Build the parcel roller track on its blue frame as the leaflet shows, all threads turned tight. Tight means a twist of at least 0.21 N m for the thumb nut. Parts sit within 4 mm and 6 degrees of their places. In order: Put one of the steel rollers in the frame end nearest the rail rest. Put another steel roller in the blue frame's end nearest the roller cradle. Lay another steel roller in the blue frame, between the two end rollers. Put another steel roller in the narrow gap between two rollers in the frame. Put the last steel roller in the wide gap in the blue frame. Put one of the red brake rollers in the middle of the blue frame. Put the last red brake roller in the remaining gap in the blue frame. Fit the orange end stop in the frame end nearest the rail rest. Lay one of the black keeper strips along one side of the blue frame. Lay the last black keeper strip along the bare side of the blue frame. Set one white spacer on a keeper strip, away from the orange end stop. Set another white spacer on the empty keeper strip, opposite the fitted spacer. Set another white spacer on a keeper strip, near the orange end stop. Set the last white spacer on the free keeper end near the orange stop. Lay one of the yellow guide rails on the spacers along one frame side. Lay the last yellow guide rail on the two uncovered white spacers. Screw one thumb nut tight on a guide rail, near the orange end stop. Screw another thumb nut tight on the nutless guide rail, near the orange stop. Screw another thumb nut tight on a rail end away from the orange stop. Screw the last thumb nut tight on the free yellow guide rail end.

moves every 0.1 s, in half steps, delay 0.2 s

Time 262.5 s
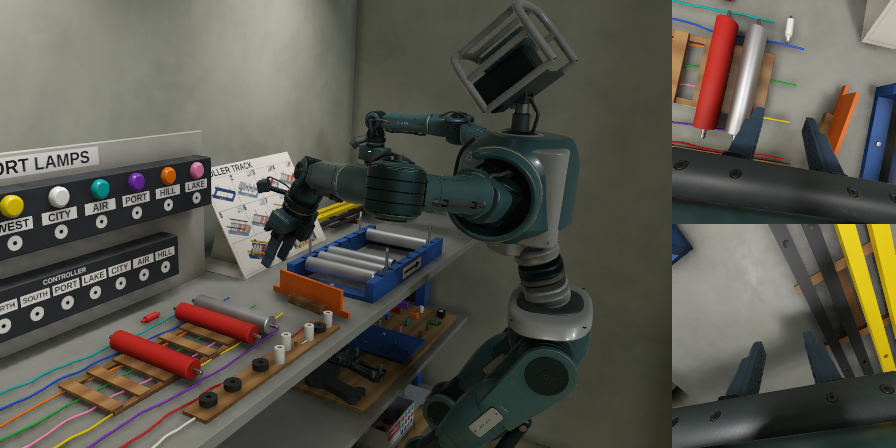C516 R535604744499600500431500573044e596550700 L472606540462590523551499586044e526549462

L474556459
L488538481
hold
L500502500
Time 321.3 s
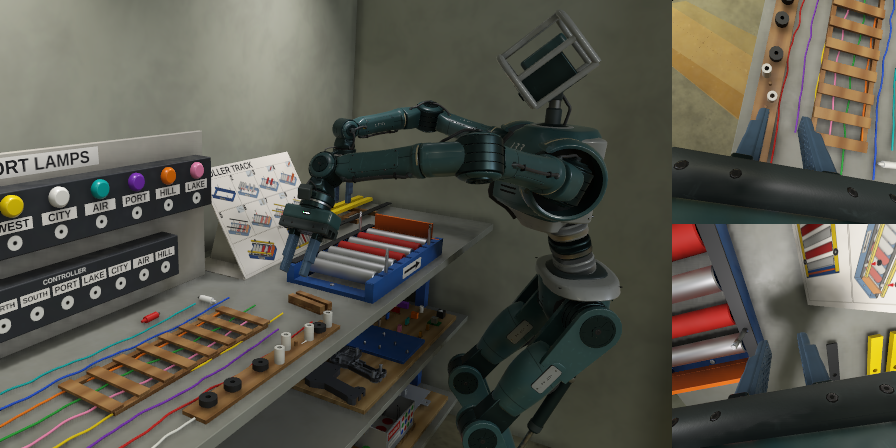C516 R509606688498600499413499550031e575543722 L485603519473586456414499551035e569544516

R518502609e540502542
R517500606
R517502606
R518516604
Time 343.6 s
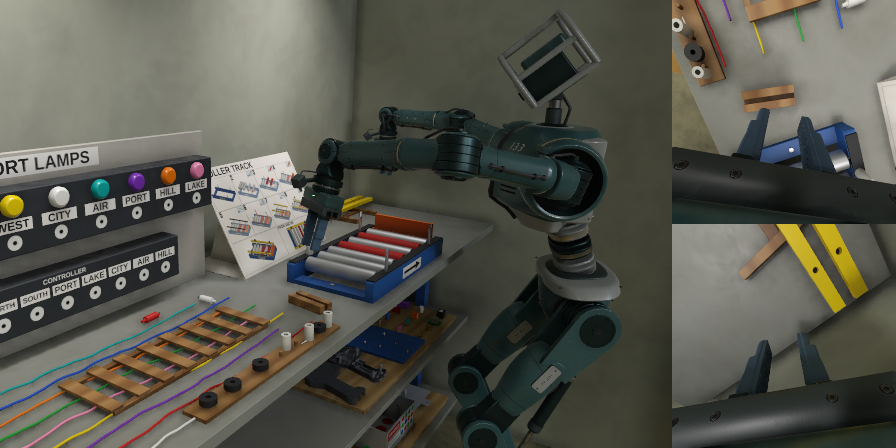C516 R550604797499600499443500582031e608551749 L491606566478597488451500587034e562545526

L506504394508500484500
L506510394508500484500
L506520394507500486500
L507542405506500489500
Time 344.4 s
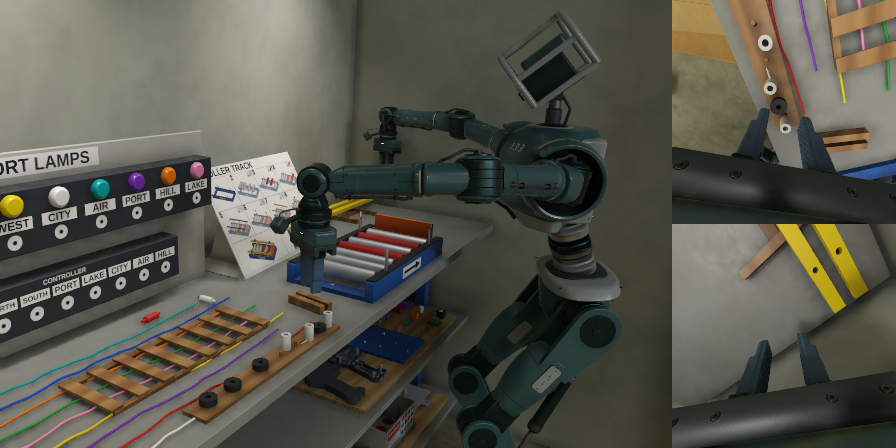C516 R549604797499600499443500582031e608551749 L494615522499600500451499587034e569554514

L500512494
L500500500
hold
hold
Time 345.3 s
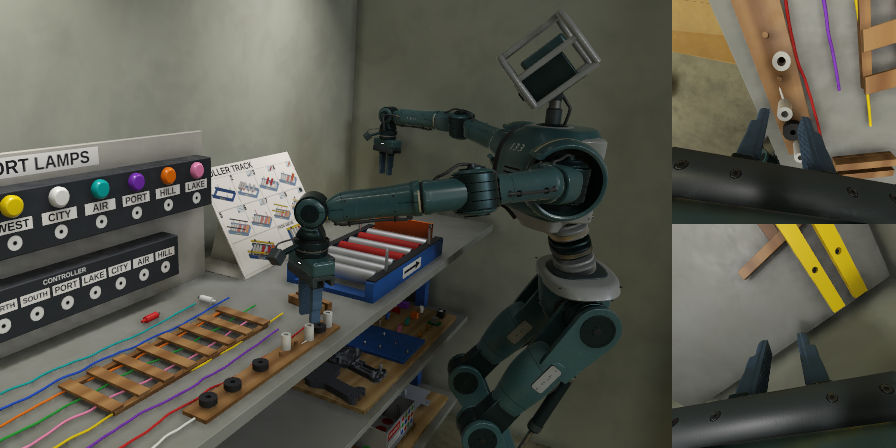C516 R549604797499600499443500582031e607551749 L494627517500600500451500587034e568559514

L500524500
L500508500
hold
L500500500500500500474
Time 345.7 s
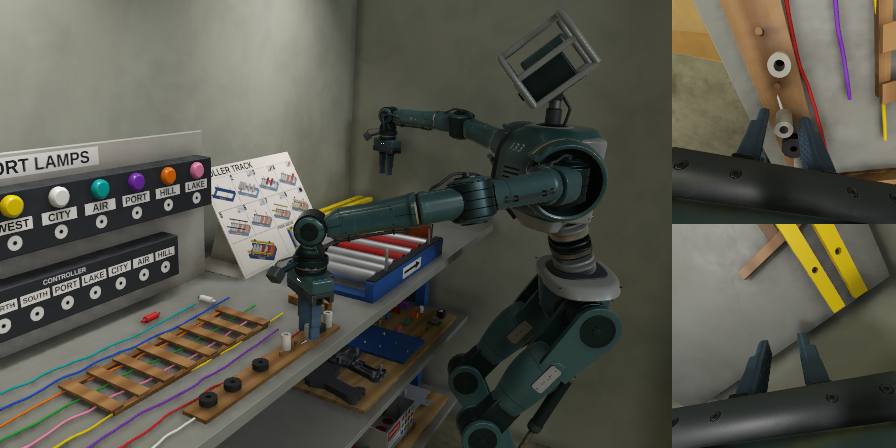C516 R549604797499600500443500582031e607551749 L493634518500600500451500587034e567563515

hold
hold
hold
hold
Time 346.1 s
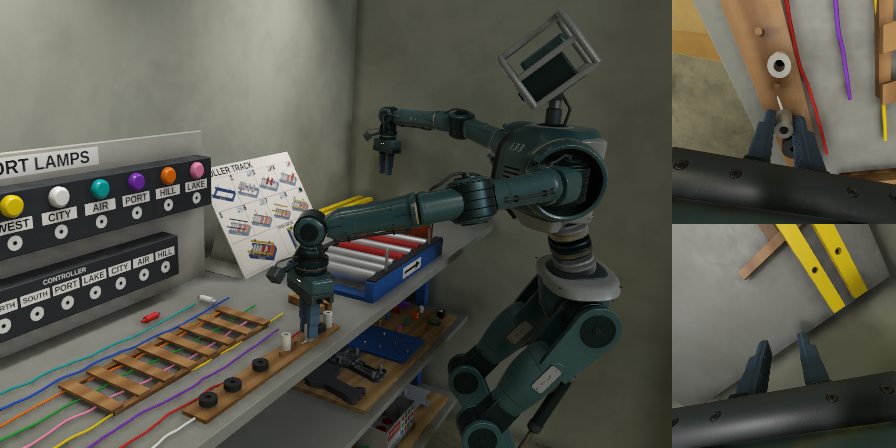C516 R549604797499600499443500582031e607551749 L493634518500600500451500587019e567563515

hold
L500468500
L500432500
L502404501e507454492
L504398506e508450495
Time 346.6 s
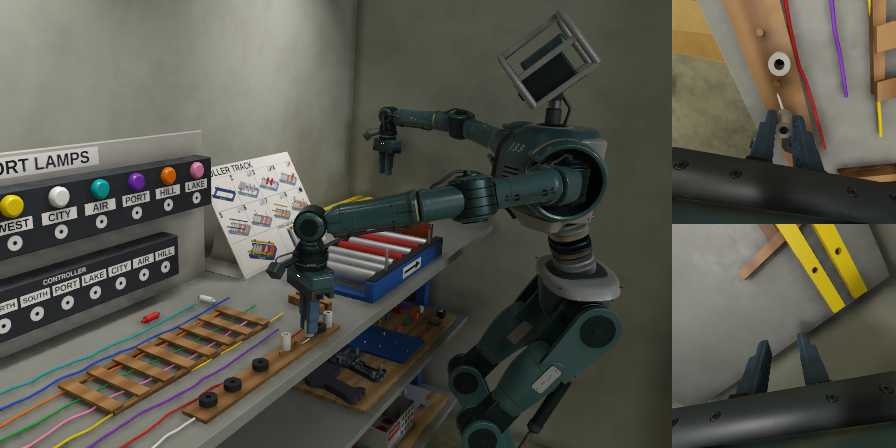C516 R549604797499600500443500582031e607551749 L493630518500600500451500587018e567562515

L514402526500504500500e515450488
L527418548500510500500
L543446571501516498500
L552474587501518498500
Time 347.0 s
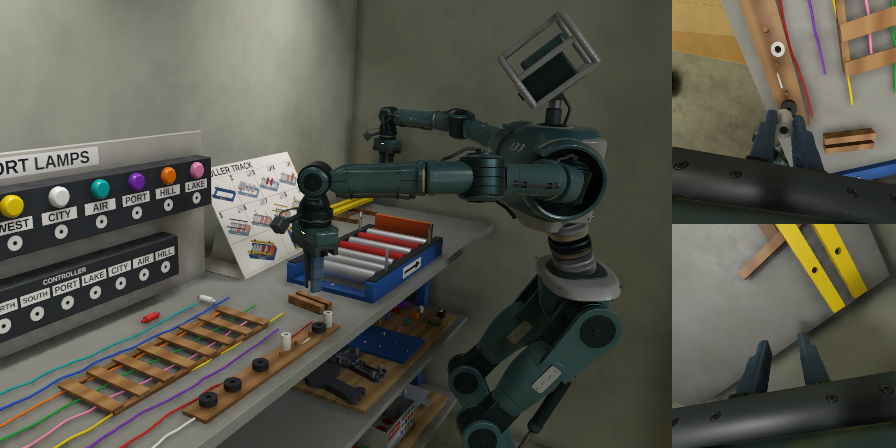C516 R549604797499600500443500582031e607551749 L496609521499600500453500588018e570552513

L555488594500520500500
L559492596500520500500
L558494598501518498500
L556496597501518498500
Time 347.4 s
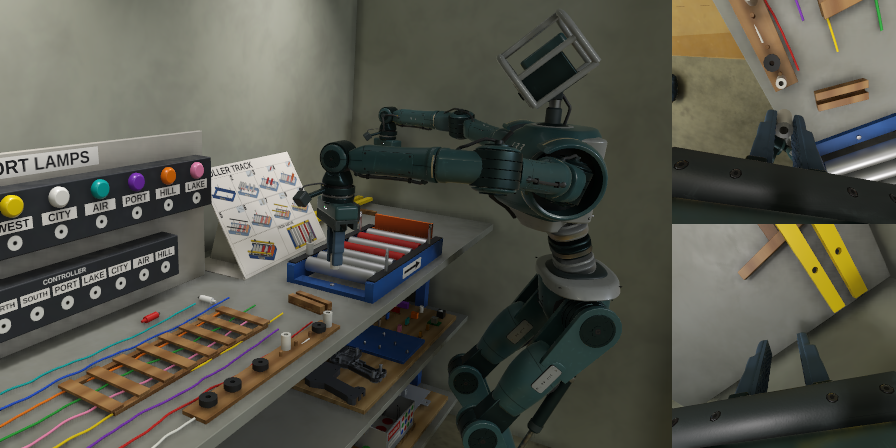C516 R549604797499600499443500582031e607551749 L507603539499600499465500594018e575547508

L555494596503520499500e494484511
L556492597503520499500
L557494595501520498500
L557494595500520500500
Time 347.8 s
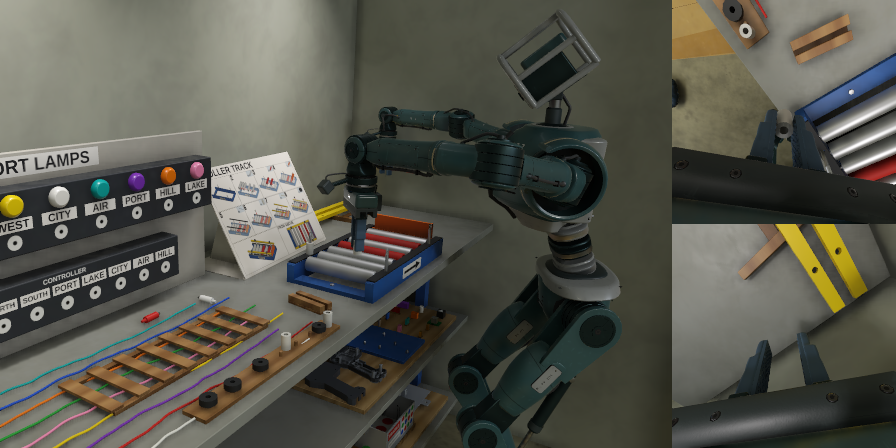C516 R549604797499600500443500582031e607551749 L519602560499600500479500598018e575545509

L556494597502520501500
L555496594502518501500
L544512573501514498500e474490537
L529528549501510498500
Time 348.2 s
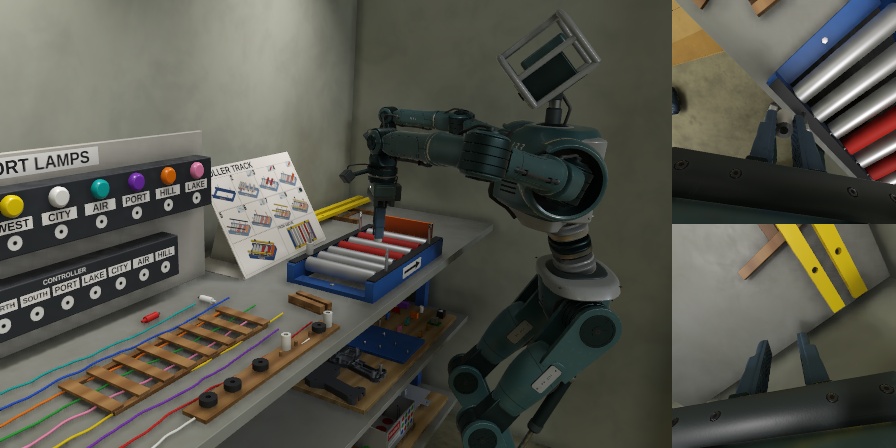C516 R549604797499600500443500582031e607551749 L532601580499600500494500600018e571542514

L515534524
L505530508
hold
L500504500
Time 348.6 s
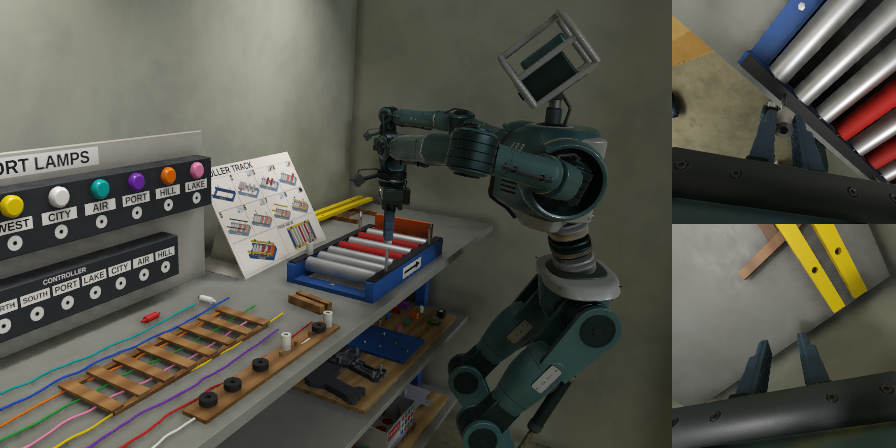C516 R549604797499600500443500582031e607551749 L537606590500600500499500600018e566542520

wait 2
L498502499
L498504499
L498506499
L498508499
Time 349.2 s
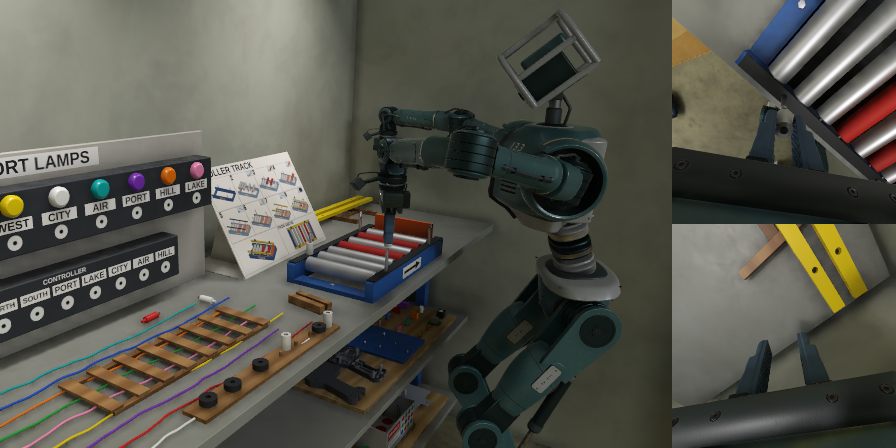C516 R549604797499600499443500582031e607551749 L537607590500600500499500600018e566543520

L500512500
L500512500
L500510500
hold
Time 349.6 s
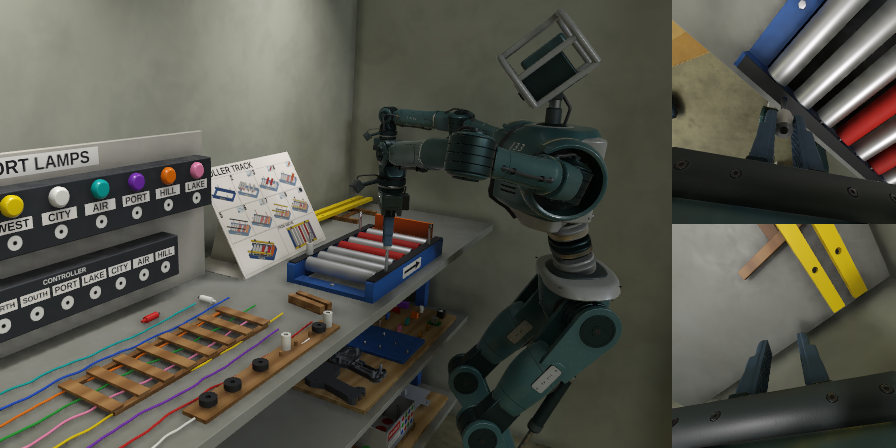C516 R549604797499600499443500582031e607551749 L537609590500600500499500600018e566544521

L500502500
hold
L500500500
L500502500
L496510501
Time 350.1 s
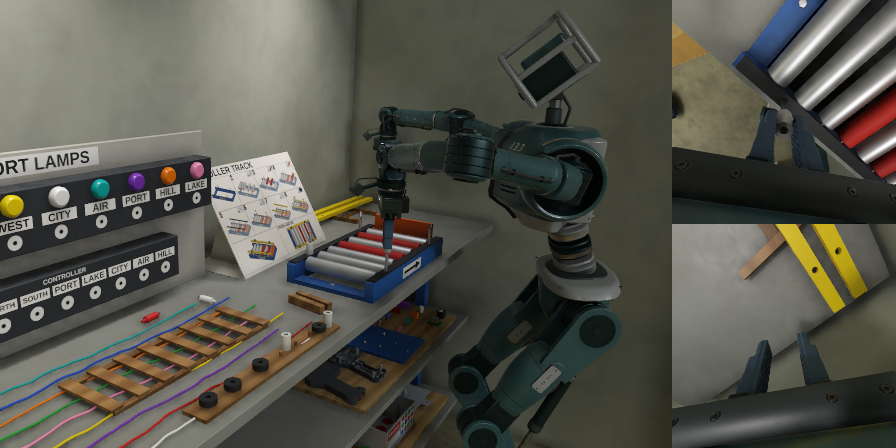C516 R549604797499600499443500582031e607551749 L537610590500600500499500600018e566544521

L496516499
L502512501
L504508499
L502506501
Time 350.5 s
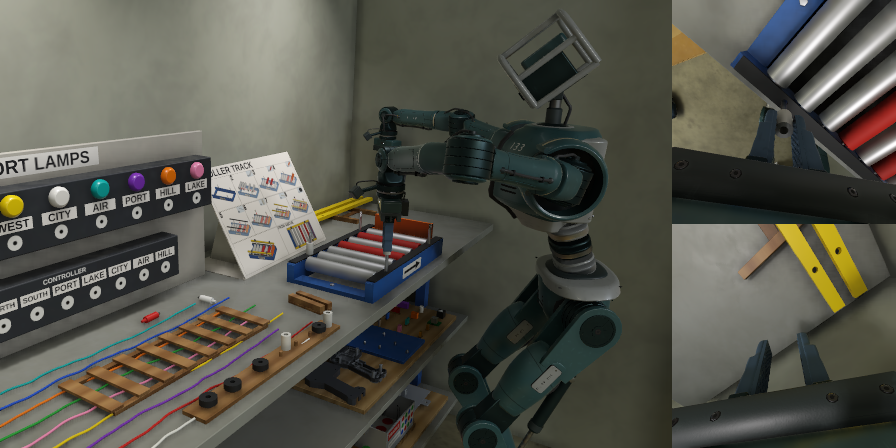C516 R550604797499600499443500582031e607551749 L537612590500600500499500600018e565545521

L498506499
hold
hold
hold
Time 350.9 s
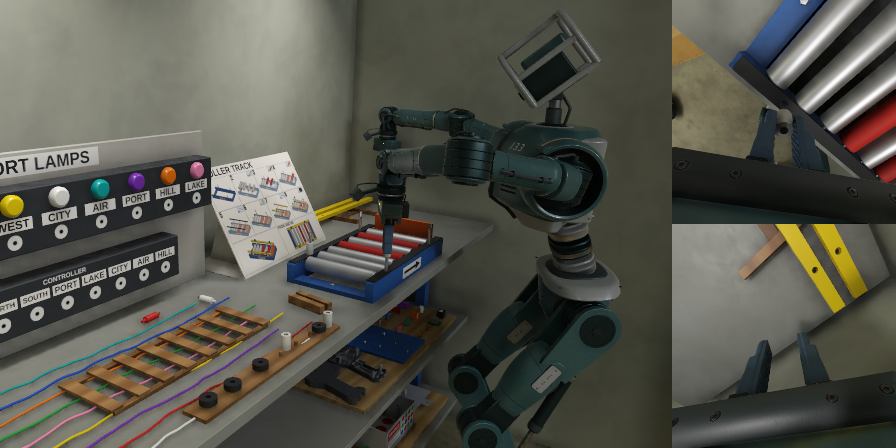C516 R549604797499600499443500582031e607551749 L537614590500600500499500600018e565546521

L500518500
L500536500
L500544500
L500540500
L500524500
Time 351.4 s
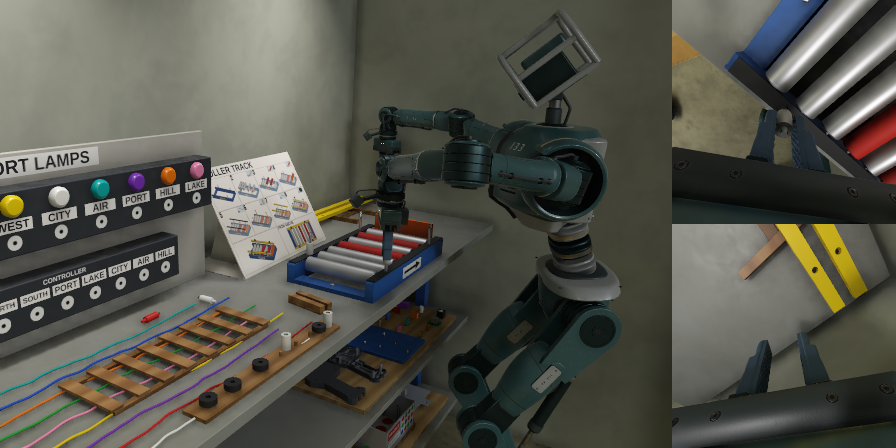C516 R549604797499600500443500582031e607551749 L537619590500600500499500600018e565548521

L500508500500502500512
hold
hold
hold
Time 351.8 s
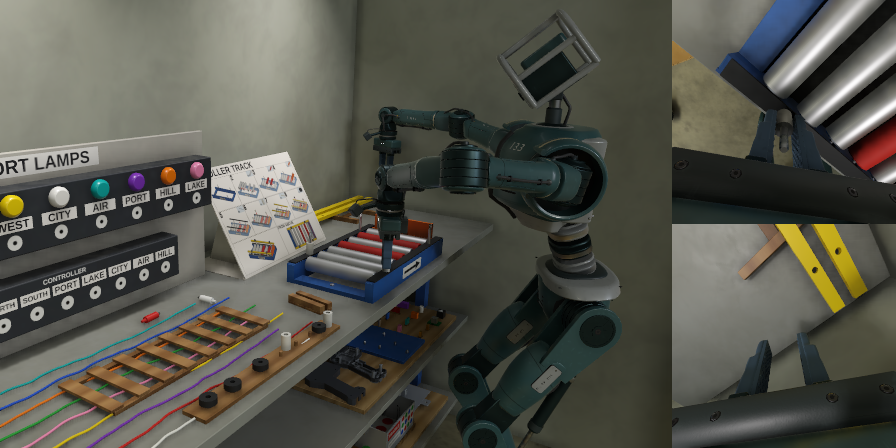C516 R549604797499600500443500582031e607551749 L537623590500600500500500600023e564550521

L500494500
L500468500
L495438496499498502504e510468495
L483424477501498504500e521464482
